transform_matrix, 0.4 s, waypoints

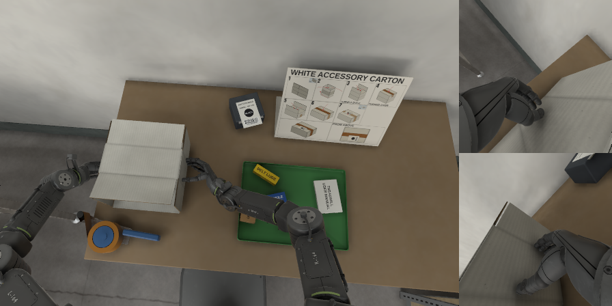R 515 118 96, 8 100 -1, 93 -8 -35, 73, tips 13 -4 104, 18 81 105, 4 81 105, -11 81 102, -24 81 89. L 534 410 82, 28 -78 -56, -42 -62 66, 7, tips 14 -32 103, 18 -52 105, 3 -52 105, -11 -52 102, -23 -54 92. Base. Camera 247 -39 1066, 32 0 -95, 0 -100 0
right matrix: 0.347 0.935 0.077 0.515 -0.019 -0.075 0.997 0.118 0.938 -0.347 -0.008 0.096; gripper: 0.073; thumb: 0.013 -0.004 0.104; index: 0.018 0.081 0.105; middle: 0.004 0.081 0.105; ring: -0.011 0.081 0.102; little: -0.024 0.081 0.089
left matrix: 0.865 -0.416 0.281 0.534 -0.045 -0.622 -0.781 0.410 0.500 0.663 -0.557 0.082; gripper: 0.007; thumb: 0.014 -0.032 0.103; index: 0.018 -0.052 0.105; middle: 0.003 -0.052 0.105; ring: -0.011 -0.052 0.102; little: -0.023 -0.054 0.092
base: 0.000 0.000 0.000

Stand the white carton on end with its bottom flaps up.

right matrix: 0.338 0.937 0.083 0.516 -0.018 -0.082 0.996 0.122 0.941 -0.339 -0.010 0.096; gripper: 0.057; thumb: 0.013 0.004 0.106; middle: 0.003 0.080 0.106; little: -0.023 0.080 0.090
left matrix: 0.865 -0.421 0.272 0.534 -0.053 -0.616 -0.786 0.406 0.499 0.665 -0.555 0.080; gripper: 0.028; thumb: 0.007 -0.010 0.106; index: 0.018 -0.052 0.106
base: 0.001 0.000 0.000
